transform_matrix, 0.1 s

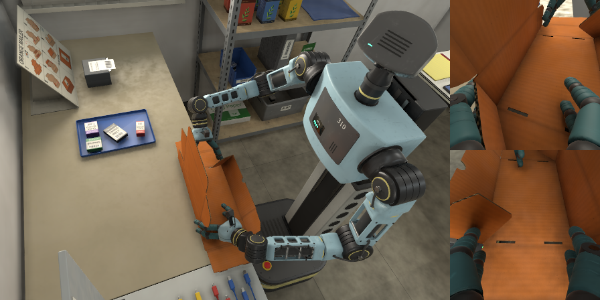R 421 -209 793, 0 71 -71, 100 4 5, 112, tips 18 -67 131, 19 66 131, -19 66 131, -19 -66 131. L 457 38 786, 36 -79 -49, -93 -36 -10, 104, tips 19 60 131, 19 -61 131, -19 -61 131, -19 60 131. Base. Camera 677 474 1794, -28 -56 -78, -95 29 13
right matrix: -0.060 0.998 0.004 0.421 0.705 0.040 0.709 -0.209 0.707 0.046 -0.706 0.793; gripper: 0.112; thumb: 0.018 -0.067 0.131; index: 0.019 0.066 0.131; middle: -0.019 0.066 0.131; ring: -0.019 -0.066 0.131
left matrix: 0.099 -0.926 0.364 0.457 -0.491 -0.364 -0.792 0.038 0.866 -0.100 -0.490 0.786; gripper: 0.104; thumb: 0.019 0.060 0.131; index: 0.019 -0.061 0.131; middle: -0.019 -0.061 0.131; ring: -0.019 0.060 0.131
base: 0.000 0.000 0.000

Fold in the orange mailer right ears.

right matrix: -0.047 0.999 -0.003 0.424 0.707 0.035 0.706 -0.254 0.705 0.031 -0.708 0.793; thumb: 0.018 -0.066 0.131; index: 0.019 0.065 0.132
left matrix: 0.072 -0.924 0.376 0.456 -0.510 -0.358 -0.782 0.036 0.857 -0.135 -0.497 0.775; gripper: 0.089; index: 0.019 -0.039 0.135; ring: -0.019 0.039 0.134
